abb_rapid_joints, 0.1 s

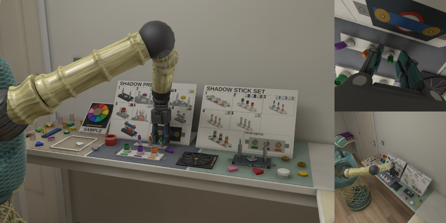R joints 123 35 39 104 -66 -57 23, 742 -209 37, -1 1 -100, 45 -89 -1, 42. Torso joints 574. Base. Camera -273 -1293 584, 67 69 -27, 71 -70 -1
MoveAbsJ [123.2,35.4,39.4,104.0,-66.4,-57.1,22.8], vmax, fine, tool0;
g_MoveTo 41.8;
Set_torso [574.2];
Set_base [0.0,0.0,0.0];

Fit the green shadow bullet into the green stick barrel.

g_MoveTo 11.7;
Set_base [0.2,0.0,0.0];
